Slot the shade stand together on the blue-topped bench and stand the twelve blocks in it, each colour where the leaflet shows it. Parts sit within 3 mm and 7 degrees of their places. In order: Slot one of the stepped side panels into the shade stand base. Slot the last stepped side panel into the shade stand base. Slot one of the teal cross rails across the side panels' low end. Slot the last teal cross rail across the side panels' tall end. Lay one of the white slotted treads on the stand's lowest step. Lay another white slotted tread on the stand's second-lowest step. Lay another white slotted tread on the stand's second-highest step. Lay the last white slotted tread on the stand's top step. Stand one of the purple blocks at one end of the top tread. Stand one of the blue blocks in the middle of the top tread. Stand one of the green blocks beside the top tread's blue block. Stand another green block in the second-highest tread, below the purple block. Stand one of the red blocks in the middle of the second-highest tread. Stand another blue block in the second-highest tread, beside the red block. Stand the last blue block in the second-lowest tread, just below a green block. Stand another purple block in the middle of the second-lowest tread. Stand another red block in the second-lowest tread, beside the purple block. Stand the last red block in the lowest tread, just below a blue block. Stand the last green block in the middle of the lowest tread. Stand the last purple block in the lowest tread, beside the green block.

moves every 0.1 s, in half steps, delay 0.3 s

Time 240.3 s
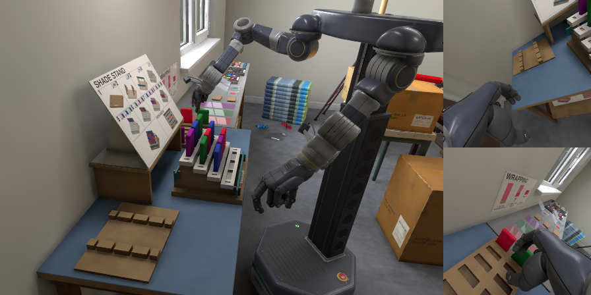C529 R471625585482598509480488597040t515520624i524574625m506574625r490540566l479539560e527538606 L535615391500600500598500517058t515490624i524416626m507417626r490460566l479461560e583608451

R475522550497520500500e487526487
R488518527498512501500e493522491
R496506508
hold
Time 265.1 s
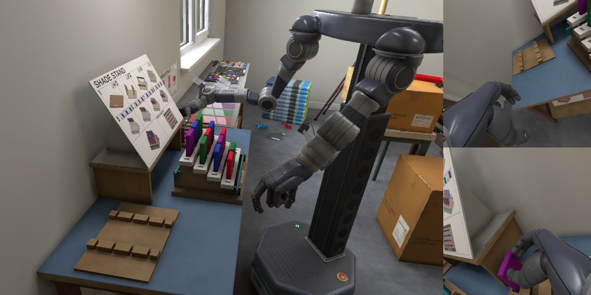C529 R455635557493545411400498507030t515524625i524569625m507569626r490540566l478539559e560610585 L535615391500600500598500517058t515490624i524416626m507417626r490460566l479461560e582608450

hold
R503498498
R505498496
hold
hold
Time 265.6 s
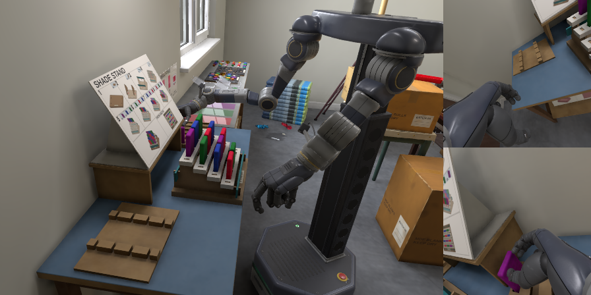C529 R455636557492546411400498508030t515524625i524569625m507569626r490540566l478539559e560611585 L535615391500600500598500517058t515490624i524416626m507417626r490460566l479461560e582608450

hold
R500498500t500492500i500508500m499508500
R501498502t500484500i500517500m499516500
Rt500477500i500523500m500523500
Rt500476499i500520500m500523499
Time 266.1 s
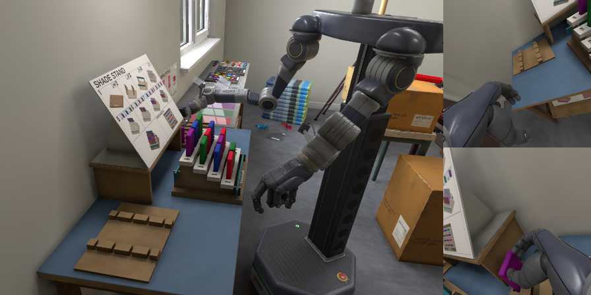C529 R455636557492546411400498508030t515524625i524569625m507569626r490540566l478539559e561611585 L535615391500600500598500517058t515490624i524416626m507417626r490460566l479461560e582608450

Rt500484499i500514500
Ri500508500
Rt500497500
R501502492501500502500t500511500i500490500m500490500e498498504
